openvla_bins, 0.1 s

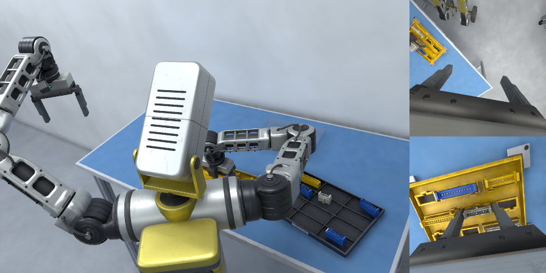R 72 163 1308, 27 69 67, 80 23 -56, 65. L -412 -64 1062, 17 80 57, -99 15 8, 110. Base. Camera 927, -17 -80 -57

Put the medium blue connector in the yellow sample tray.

130 119 120 128 130 129 152 128 128 128 128 128 128 255 128 128 128
